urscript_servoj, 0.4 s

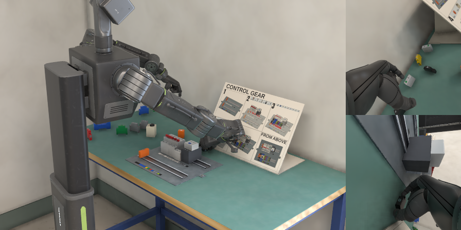R joints 53 8 -70 37 115 -77 -166, 519 23 7, 24 67 -71, -94 34 0, 21, tips 12 16 104, 12 63 105, 6 36 62, -8 34 55, -18 33 50. L joints 98 68 -120 98 71 -32 30, 552 354 149, 0 0 -100, -98 20 0, 34, tips 13 -7 104, 13 -71 106, 5 -36 62, -9 -34 55, -18 -33 50. Torso joints 831. Base. Camera -688 -1730 973, 48 80 -35, 86 -51 -1
servoj([0.9301, 0.1379, -1.2224, 0.6384, 2.0009, -1.3443, -2.8969]) # right
rq_move(189) # right
set_thumb([0.012, 0.016, 0.104]) # right
set_index([0.012, 0.063, 0.105]) # right
set_middle([0.006, 0.036, 0.062]) # right
set_ring([-0.008, 0.034, 0.055]) # right
set_little([-0.018, 0.033, 0.050]) # right
servoj([1.7086, 1.1920, -2.1024, 1.7023, 1.2342, -0.5623, 0.5212]) # left
rq_move(149) # left
set_thumb([0.013, -0.007, 0.104]) # left
set_index([0.013, -0.071, 0.106]) # left
set_middle([0.005, -0.036, 0.062]) # left
set_ring([-0.009, -0.034, 0.055]) # left
set_little([-0.018, -0.033, 0.050]) # left
set_torso([0.831])
set_base([0.000, 0.000, 0.0000])

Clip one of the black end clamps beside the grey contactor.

servoj([0.9287, 0.1417, -1.2229, 0.6467, 1.9996, -1.3417, -2.8923]) # right
rq_move(208) # right
set_thumb([0.012, 0.022, 0.104]) # right
set_index([0.012, 0.057, 0.105]) # right
set_middle([0.005, 0.037, 0.062]) # right
set_ring([-0.009, 0.034, 0.055]) # right
set_little([-0.017, 0.033, 0.050]) # right
rq_move(148) # left
set_little([-0.018, -0.033, 0.049]) # left
set_base([0.000, 0.000, 0.0003])
